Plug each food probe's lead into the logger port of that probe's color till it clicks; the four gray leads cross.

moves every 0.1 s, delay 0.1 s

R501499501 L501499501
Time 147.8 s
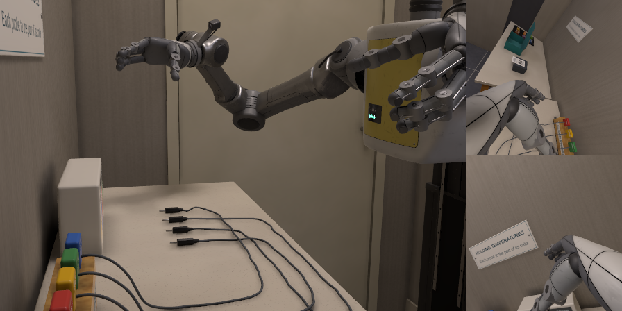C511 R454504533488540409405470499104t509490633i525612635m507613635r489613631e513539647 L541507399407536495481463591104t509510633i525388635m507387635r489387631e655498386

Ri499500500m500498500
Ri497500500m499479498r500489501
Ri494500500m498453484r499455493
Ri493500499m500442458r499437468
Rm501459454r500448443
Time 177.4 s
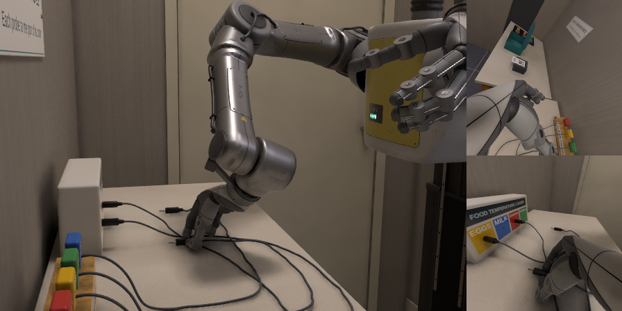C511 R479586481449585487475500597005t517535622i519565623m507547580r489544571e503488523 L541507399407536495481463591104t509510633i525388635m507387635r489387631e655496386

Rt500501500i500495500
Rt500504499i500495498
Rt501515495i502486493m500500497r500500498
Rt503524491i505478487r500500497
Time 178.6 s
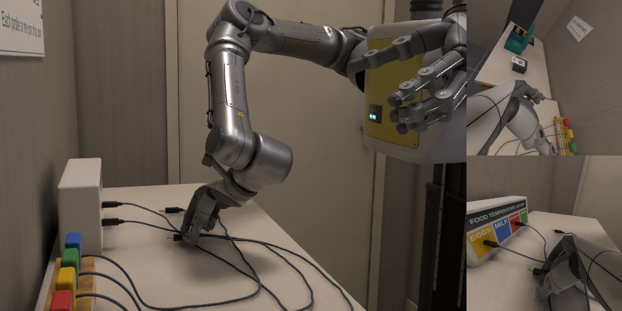C511 R477583483450585487474500597000t518538621i519561623m507548571r489545563e502486524 L541507399407536496481463591104t509510633i525388635m507387635r489387631e655496386

R478470535500502500500t501512496i502488494m500500497
R474480542t501512496m500501497r500501498
R470491545500502500500t501511496i500489494r500501499
R469497546t501512496
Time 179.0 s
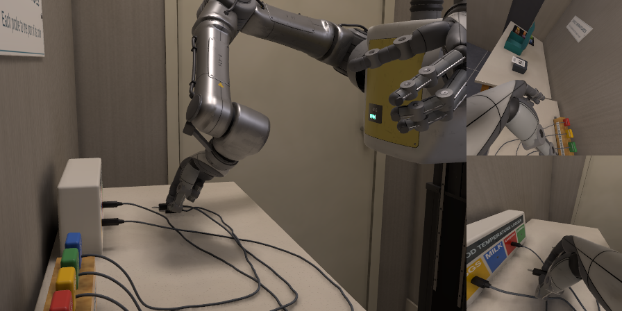C511 R467573497449585487476500597001t518538622i519562623m507548568r489546560e496475537 L541507399407536496481463591104t509510633i525388635m507387635r489387631e655497386

R469500546500502500500t501512496
R469500545t501512496
R470500540501502501500t500512496
R470502532t500512496
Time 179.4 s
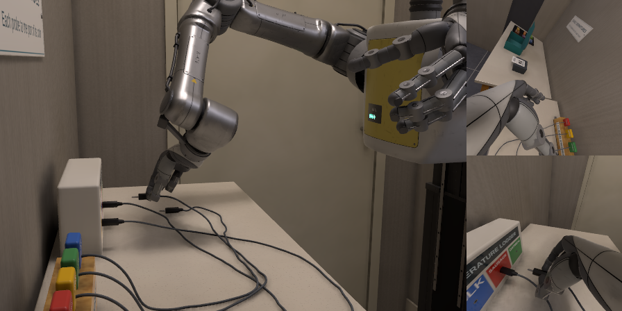C511 R454573515449585488478501598001t518538622i519562623m507549567r489547560e490471552 L541507399407536496481463591104t509510633i525388635m507387635r489387631e655497386

R472504519t500512496
R475505509t500512495
R482504503t501515494i503486493
R488503500t500512495i502489494
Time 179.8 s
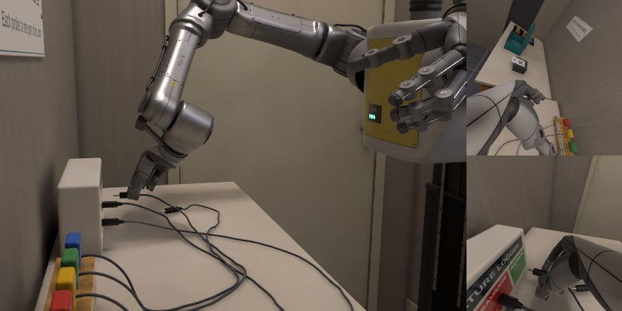C511 R443575522449585490479500598001t518538622i519562623m507549567r489547560e487473559 L541507399407536495481463591104t509510633i525388635m507387635r489387631e656497386

R494502500t500512496
Rt500512496
Rt500512496
Rt499512496
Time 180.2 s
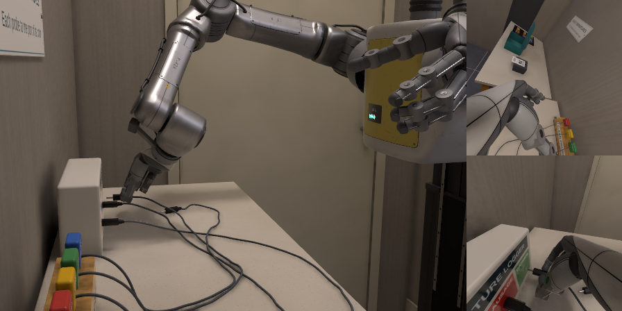C511 R440576522449585490479500598001t518538622i519562623m507549567r489547560e487475559 L541507399407536495481463591104t509510633i525388635m507387635r489387631e656497386

Rt499512496
Rt499512495
Rt499512495
Rt499512495
Rt499512496i502489495
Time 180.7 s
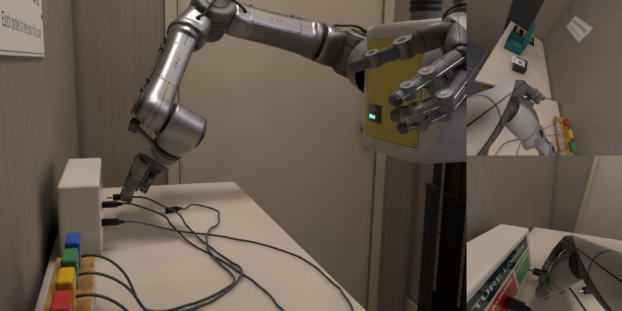C511 R440576522449585489479500598001t518538622i519562623m507549567r489547560e487475559 L541507399407536495481463591104t509510633i525388635m507387635r489387631e656497386

Rt499512496
Rt499512496
R499498501t498512495
R497497500500499499500t498512495
R496498500t498512495
R496499500t498512495
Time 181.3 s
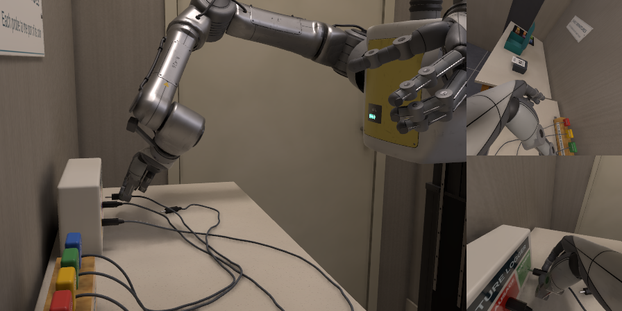C511 R439575521449586489478500598001t518538622i519562623m507549567r489547560e487475559 L541507399407536495481463591104t509510633i525388635m507387635r489387631e656497386

R496499500t498512496
R495499500t498512496
R495499500t498512496i502488494
R494499500t498512495
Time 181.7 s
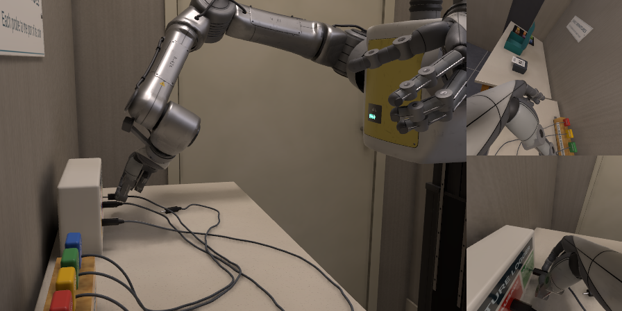C511 R437575521450586489478500598001t518538622i519562623m507549567r489547560e486475559 L541507399407536495481463591104t509510633i525388635m507387635r489387631e655497386

R492499499t498514494i503486492
R491500499t498517493i503483491m500500501
R493500499t499519492i504481489
R493499499t499522491i502480488
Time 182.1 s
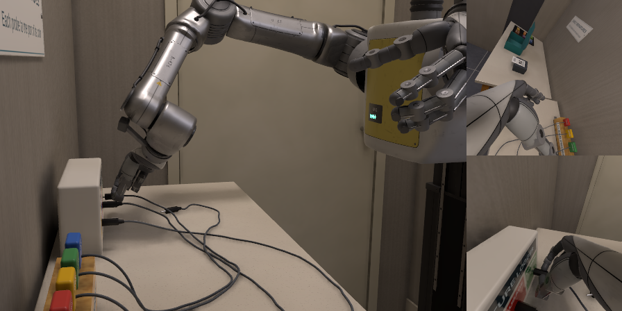C511 R436575521450586489479499598001t518538621i522561623m507549568r489547560e486476559 L541507399407536496481463591104t509510633i525388635m507387635r489387631e655497386

R492499499t499524490i501478487
R492500499t500525489i504477486
R492500499t503525489
R494500500t503525489
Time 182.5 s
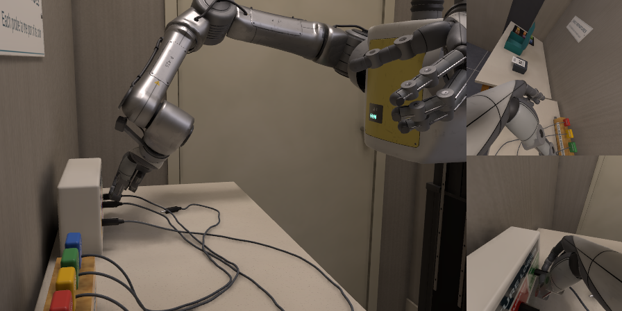C511 R434575520450586489478500598000t518538621i519561622m507549568r489547560e486477559 L541507399407536495481463591104t509510633i525388635m507387635r489387631e655497386

R494500500t503525489
Rt503525489
Rt503525489
Rt503525489
R495500500t502519492i504482490
R498500501t500507498i501493497
R501500502t500499500i500500501
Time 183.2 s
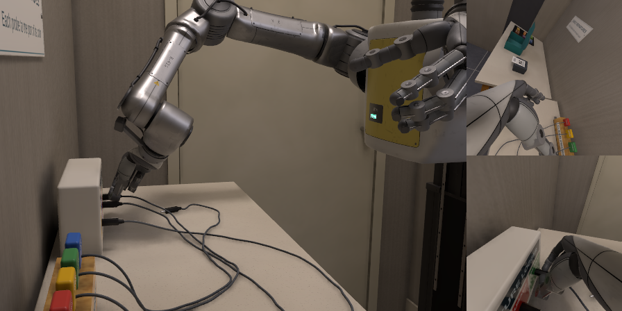C511 R434575520450586489478500598000t518538621i519561622m507549568r489547560e486477559 L541507399407536495481463591104t509510633i525388635m507387635r489387631e655496386

R502500502i500501500
hold
Rt500499500i500500499
R504499502t500497500i500502500
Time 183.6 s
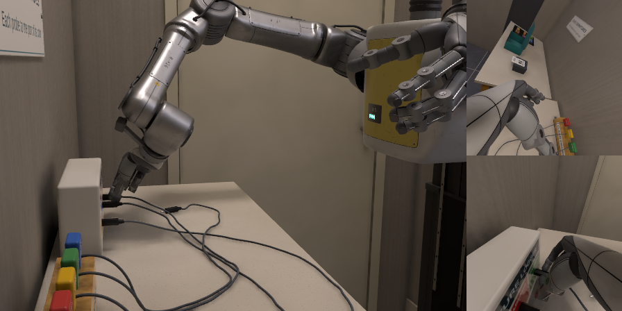C511 R434575520449586489478500598003t517536621i519563623m507549568r489547560e486476559 L541507399407536495481463591104t509510633i525388635m507387635r489387631e655497386

R510496504500498500500t499494500i499507500m500499503r500499503
R518492507500495500500i499508500m500499506r500497506e503484505
R528486513500491499500t499498501i499505501m499500506r500498508e505473512
R536483518500488499500m499500507r500498507
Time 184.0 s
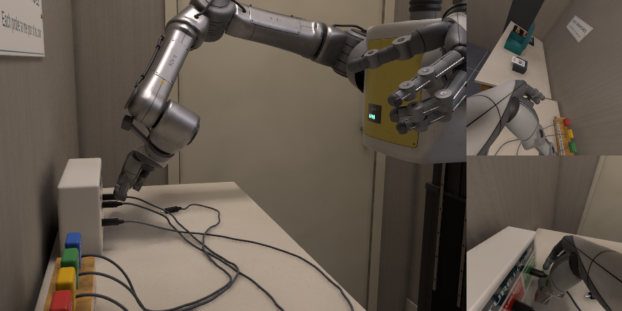C511 R438574521450586487475500597011t517531621i518569623m507548571r489545563e487473560 L541507399407536496481463591104t509510633i525388635m507387635r489387631e656497386

R542485524500486499500m500500506r500500505
R546492526500486499500i500499500m500500502r500500503
R547503526501486499500m500500502r500500502
R545512523501486499500
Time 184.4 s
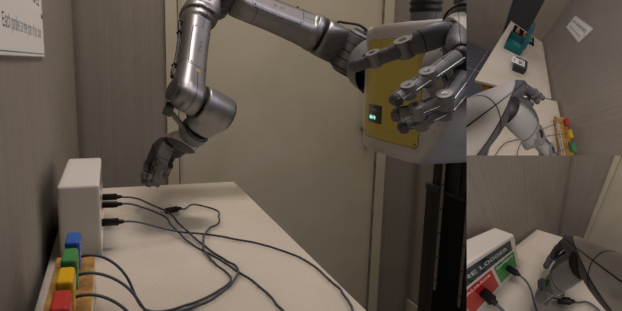C511 R454569529454586478457500591012t516531622i518571624m507548578r489544570e489461569 L541507399407536496481463591104t509510633i525388635m507387635r489387631e656497386

R538515518501488499500
R530512514500491499500m500500501
R521508510500494499500m500500501e499503497
R514505508500496499500
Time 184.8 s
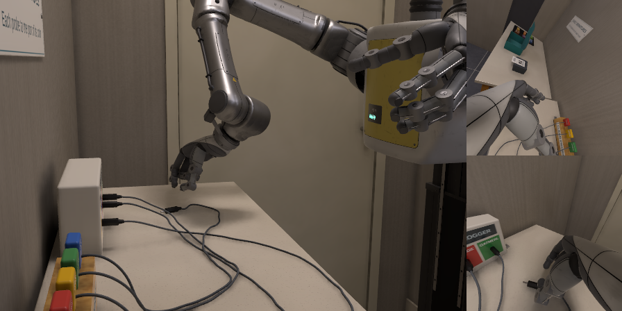C511 R470574536459586471442500582011t516531622i518570624m507547579r489543571e489461570 L541507399407536496481463591104t509510633i525388635m507387635r489387631e655497386

hold
hold
hold
R501499501
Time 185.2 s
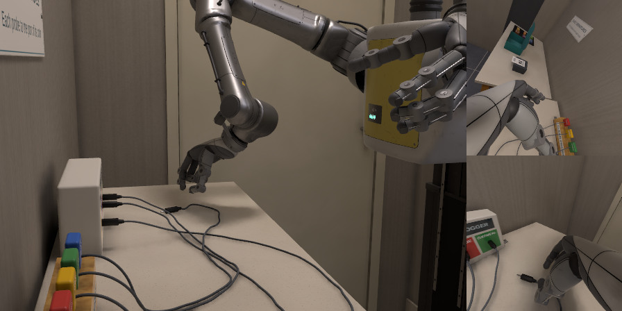C511 R473575538461587469440501580011t516531622i518570624m507547580r489543571e489461570 L541507399407536495481463591104t509510633i525388635m507387635r489387631e655497386

hold
hold
hold
R495506498
R489514493
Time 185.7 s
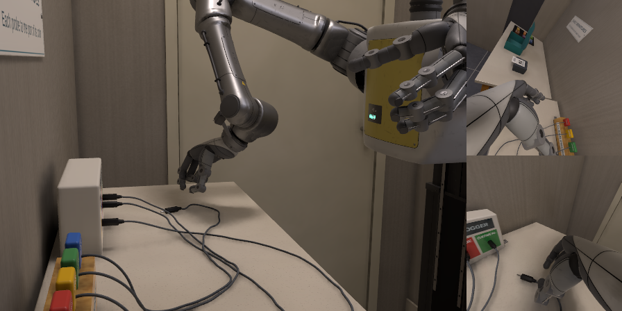C511 R473575538461587470440500580011t516531622i518570624m507547580r489543571e489461570 L541507399407536495481463591104t509510633i525388635m507387635r489387631e655497386

R484520490
R484523489
R489520493
R496516497t500502500i500498500
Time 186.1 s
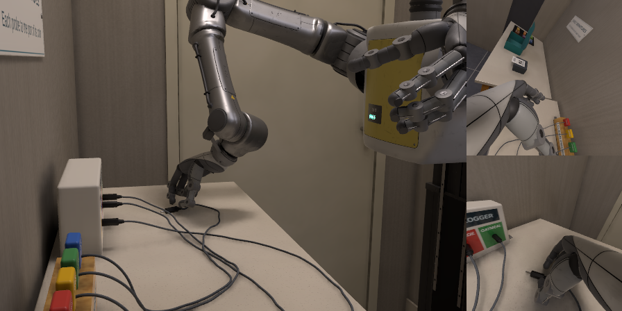C511 R467584533461587470440500580011t516531622i518570624m507547580r489543571e487468567 L541507399407536495481463591104t509510633i525388635m507387635r489387631e655497386

R500509500500499501500t501505500i501495500
hold
R500505501500500500500i500495500
Rt501504500i500495500
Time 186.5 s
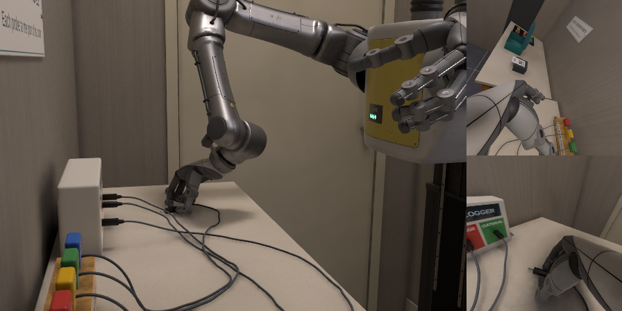C511 R466586533460586470439500579006t517535622i519567623m507547580r489543571e486472566 L542507399407536495481463591104t509510633i525388635m507387635r489387631e655497386

hold
Ri500496501
Rt500503500i500497499
Rt501513496i502488494m500500497r500500498
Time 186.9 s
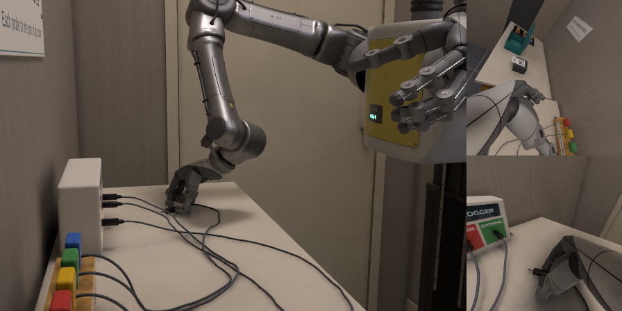C511 R466586533460586470440500580003t517536621i519563623m507547580r489543571e486472566 L541507399407536495481463591104t509510633i525388635m507387635r489387631e655497386

Rt502522491i504480488r500500497
Rt503524490i505478487m500500496r500500497
Rt502524491m500500497r500500497
Rt502523491m500500497r500500497
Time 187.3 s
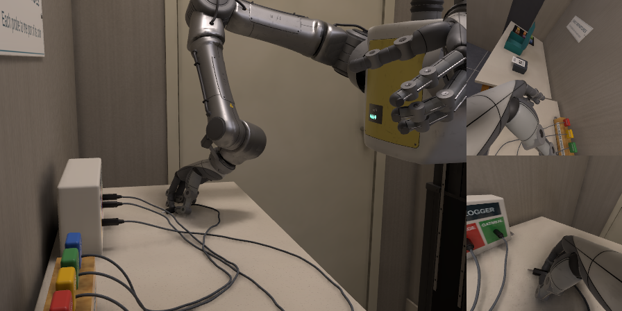C511 R466586533460587470439500580000t518538620i519561622m507547576r489543568e486472566 L541507399407536495481463591104t509510633i525388635m507387635r489387631e655497386

Rt502523491m500500497r500500497
Rt502523491m500500497r500500497
R500501502t502523491m500500497r500501497
R499494499500503500500t502523491m500500497r500501497
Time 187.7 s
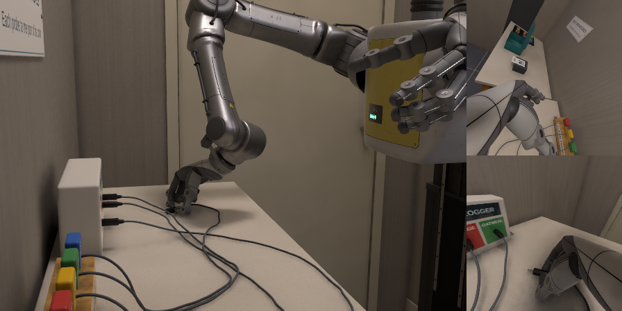C511 R466586533460587469439500580000t518538620i519561622m507547572r489544564e486472566 L541507399407536495481463591104t509510633i525388635m507387635r489387631e655497386

R498484495500506500500t502523491m500500497
R496472484500510500500t502521492i504481489m500501497r500501498e508482490
R495465472500513500500t501516494i503486492r500501498
R492471460500515500500t500510497i502490495m500501498
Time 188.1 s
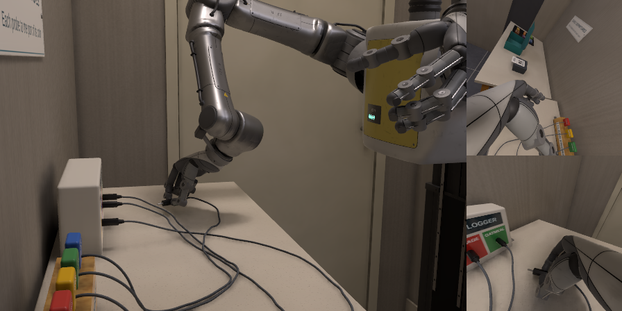C511 R465579529458587474448500585000t518538621i519561622m507548568r489545561e487468565 L541507399407536495481463591104t509510633i525388635m507387635r489387631e655497386

R488482452500516500500t501513495i502488493m500501499r500501499
R486493448500516500500t501516494i502485491
R485498448500516500500t501518493i503482490
R484501454499514501500t502521491i504480488
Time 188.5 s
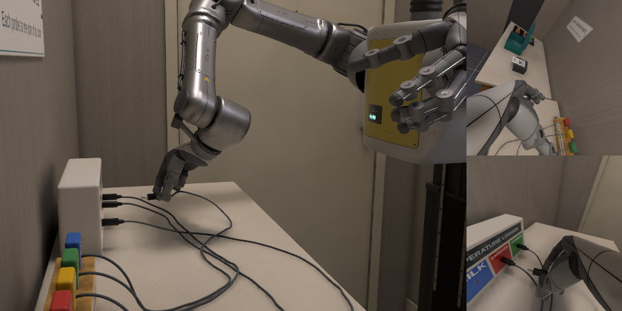C511 R460573509453587485469500595001t518538621i519562623m507549567r489546560e490469553 L541507399407536495481463591104t509510633i525388635m507387635r489387631e655497386

R482503462499511501500t502523490i504478486
R480504473499506501500t502523490m500500501
R480505484t503524489i505477486
R483505493499500501500t502524490
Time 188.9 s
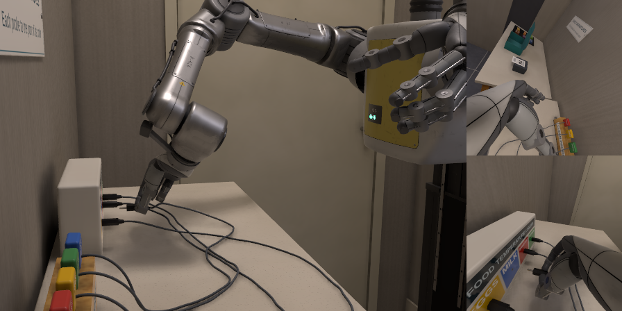C511 R452574494452587492483500598000t518539621i520561622m507549567r489546560e493480540 L541507399407536495481463591104t509510633i525388635m507387635r489387631e655497386

R487504497t503524490
Rt502522491i504479488
Rt501517493i503484491m500500499r499501499
Rt501511496i502489494m500500498
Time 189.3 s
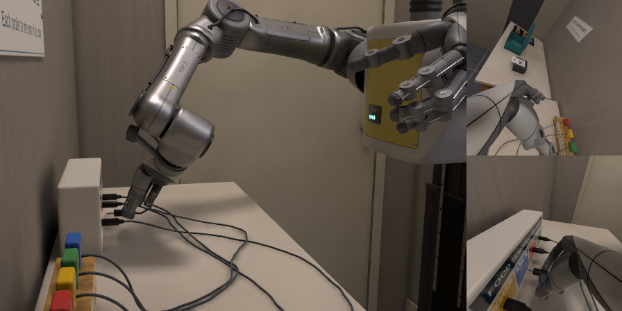C511 R448576492451587491482500598000t518539621i520562623m507549568r489546560e494484538 L541507399407536495481463591104t509510633i525388635m507387635r489387631e655497386

R500499502t501510497i500489495m500500499
Rt501510497r500500501
Rt501511496m500500501
hold
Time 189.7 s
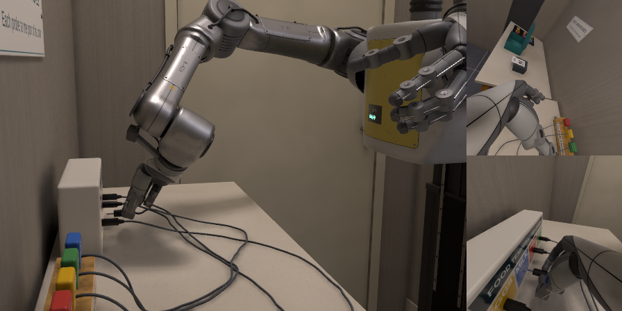C511 R447576493451587491482500598001t518538622i519562623m507549567r488547559e494484538 L541507399407536495481463591104t509510633i525388635m507387635r489387631e655497386

hold
R499498500500502500500
R498497499500504500500
R496497499
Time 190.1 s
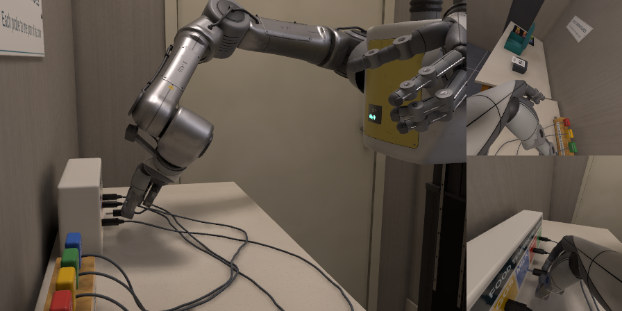C511 R447575492451587492484500599001t518538622i519562623m507549567r488547560e494484538 L541507399407536495481463591104t509510633i525388635m507387635r489387631e655497386

R496498500
R496499500
R496499500
R495499500
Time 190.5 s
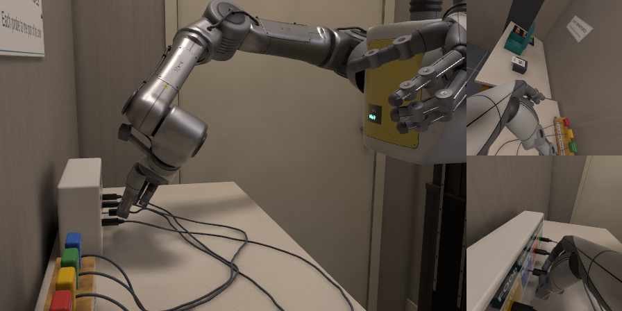C511 R445575492451587493486500599001t518538622i519562623m507549567r488547560e494485537 L541507399407536495481463591104t509510633i525388635m507387635r489387631e655497386

R494499500
R492499499t501513495i503487493
R491499499t501516494i503484491
R492499500t502518493i504482489
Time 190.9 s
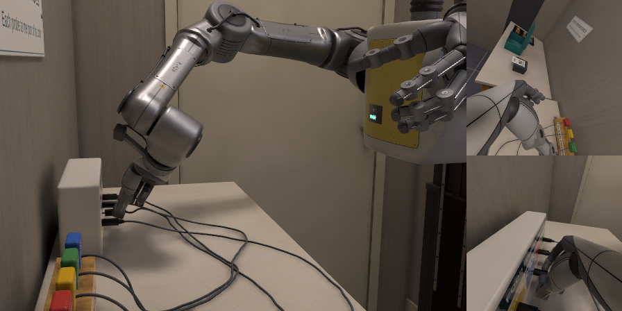C511 R443575491451587493486500599001t518538621i520562623m507549567r488547560e494487536 L541507399407536495481463591104t509510633i525388635m507387635r489387631e655497386

R492499500t502520492i503480488
R492500500t503523490i505478486
R491500500t502524489i505477485
R491499500t502524489
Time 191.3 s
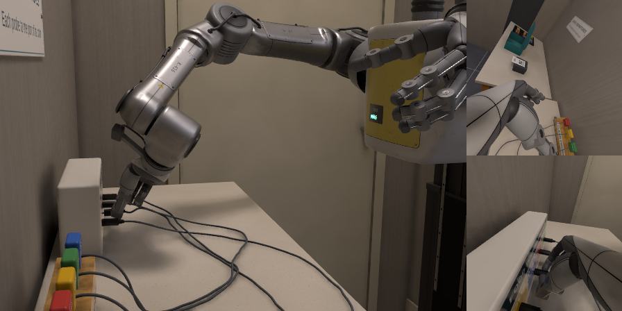C511 R442575491451587493485500599000t518539621i519562623m507549567r488547560e494487536 L542506399407536495481463591104t509510633i525388635m507387635r489387631e655497386

R492499500t502524490
Rt502524490i505477486
Rt502524490
Rt502524490
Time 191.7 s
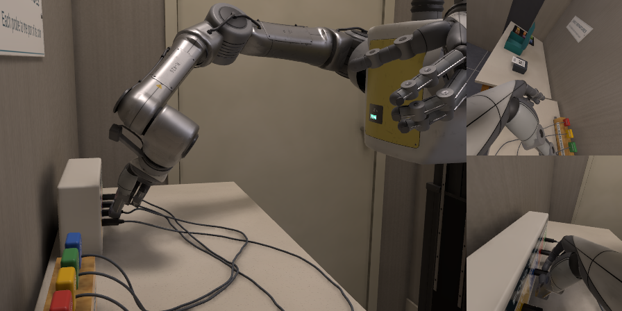C511 R442575491451587493485500599000t518539621i519561623m507549567r488547560e494488536 L542506399407536495481463591104t509510633i525388635m507387635r489387631e655497386

Rt502524490
R494499500t502518493i504482490
R498499501t500506498i501493497
R501499502t500499500i500499500
R501499502i500501500
R501499502t500499500
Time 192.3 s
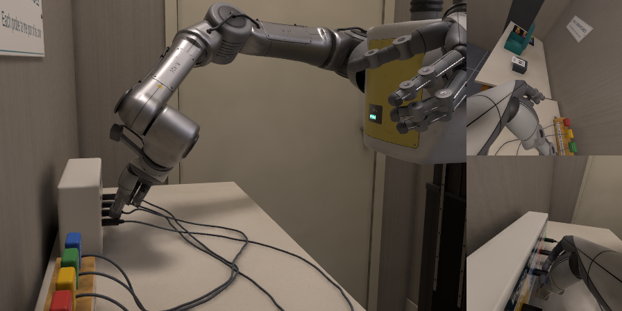C511 R442575491451587493485500599003t518537621i519563623m507549567r488547560e494487536 L541507399407536495481463591104t509510633i525388635m507387635r489387631e655497386

R502499502
R504498502t500498500i500502500
R511495504t499495500i499506500m500499504r500499503
R519489506t499497500i499504500m500499506r500498505
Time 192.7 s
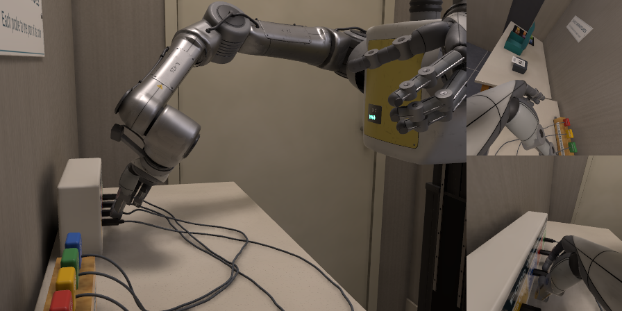C511 R443575491451587493486500599005t517535621i519565623m507549567r489547560e494487536 L541507399407536495481463591104t509510633i525388635m507387635r489387631e655497386

R528480510t499495500i499505500m500498507r501498507
R535473513t499494500i499506500m500500506r501498506
R539467515t499491500i499509500m500500506r500499505
R540466515t498489500i499510500r500499503
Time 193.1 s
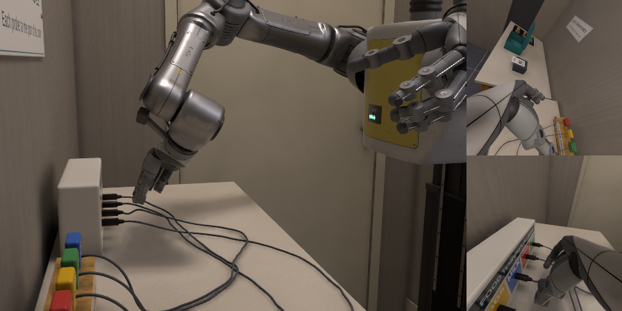C511 R454567495450586492485500599015t516529621i518572623m507547576r489544568e494477540 L541507399407536496481463591104t509510633i525388635m507387635r489387631e655497386

R535470514t498489504i499511503m500500503r500500502
R528476511t498492504i499508503
R519483508t499496502r500500501e505484502
R513490506
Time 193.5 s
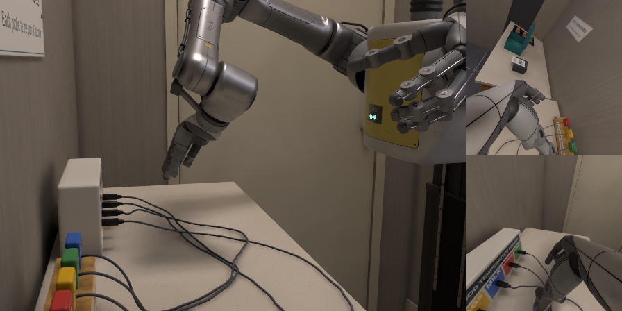C511 R467555500450586492485500599033t514516625i516585626m507547580r489544571e495465545 L541507399407536496481463591104t509510633i525388635m507387635r489387631e655497386

R507495504
hold
hold
R500499501
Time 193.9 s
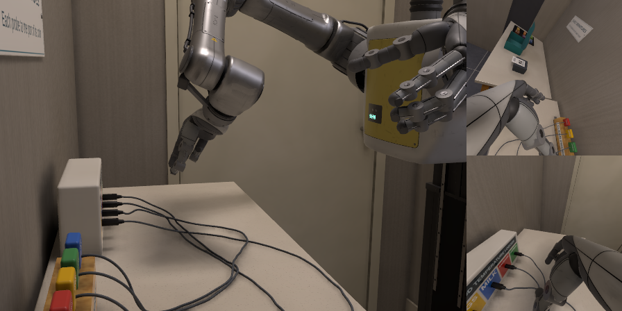C511 R469554501451587493486500599034t514516625i516585626m507547580r489544571e496461545 L541507399407536495481463591104t509510633i525388635m507387635r489387631e655497386

hold
R501499501
hold
hold
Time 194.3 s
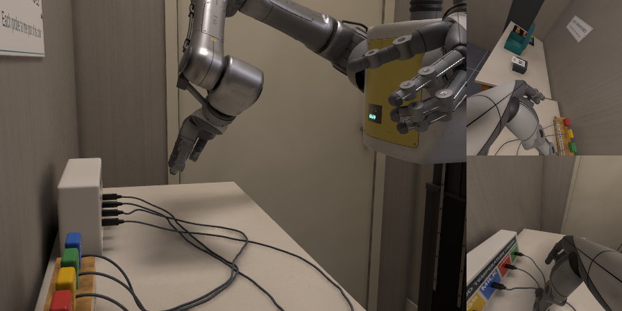C511 R469554501451587493486500599034t514516625i516585626m507547580r489544571e496461545 L541507399407536495481463591104t509510633i525388635m507387635r489387631e655497386

hold
hold
hold
hold
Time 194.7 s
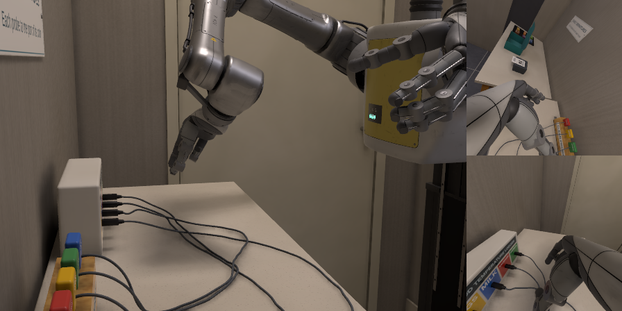C511 R469554501451587493486500599034t514516625i516585626m507547580r489544571e496462545 L541507399407536495481463591104t509510633i525388635m507387635r489387631e655497386

done
